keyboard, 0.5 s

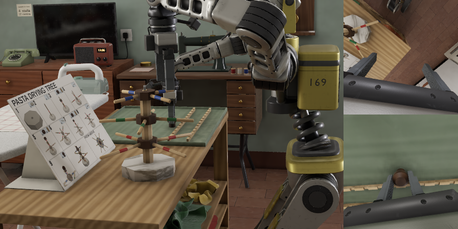R -22 554 2162, 0 100 0, 9 0 100, 34. L -26 256 1384, 0 100 0, 20 0 -98, 110. Base. Camera 1391, -1 24 97, 100 4 0

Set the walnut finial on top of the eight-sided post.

R> a7 r62 s42 q8 x34
